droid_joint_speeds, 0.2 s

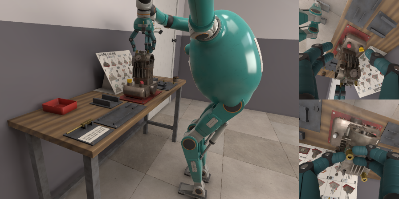R joints 118 28 -68 95 98 -96 -15, 408 78 975, 0 0 -100, -31 95 0, 11, tips 0 -15 129, 12 13 130, -12 14 131. L joints 93 125 -61 135 123 -72 -121, 327 326 1003, 11 -24 -97, 91 42 0, 63, tips 0 41 145, 12 -39 147, -12 -39 147. Torso joints 417. Base. Camera -89 1158 1063, 38 -86 -33, -91 -42 4

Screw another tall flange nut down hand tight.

[-0.08, -0.01, 0.08, -0.02, -0.07, -0.08, -2.24, 0.91, 0.000, 0.000, 0.000, 0.000, 0.000, 0.000, 0.000, 0.000, 0.000, -0.01, -0.01, -0.01, 0.00, -0.01, 0.01, 0.00, 0.50, 0.000, 0.000, 0.000, 0.000, 0.000, 0.000, 0.000, 0.000, 0.000, 0.003, 0.000, 0.000, 0.00]
